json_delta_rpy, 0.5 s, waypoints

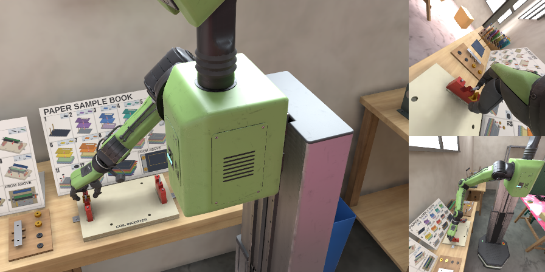R 289 -505 72, 2 -27 -96, 100 -4 4, 23, tips 15 21 125, 15 73 125, 7 43 74, -10 40 66. Base. Camera 287 612 1052, -27 -77 -58, -94 34 -1

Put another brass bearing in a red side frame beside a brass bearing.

{"arm": {"position": {"x": 5.5, "y": -34.6, "z": 56.2}, "rotation": {"roll": -4.4, "pitch": 2.4, "yaw": -14.2}, "thumb": {"thumb_x": 0.0, "thumb_y": 0.1, "thumb_z": 0.0}, "index": {"index_x": 0.1, "index_y": 0.0, "index_z": 0.2}, "middle": {"middle_x": 0.0, "middle_y": -0.1, "middle_z": -0.4}, "ring": {"ring_x": 0.0, "ring_y": 0.0, "ring_z": 0.1}}}
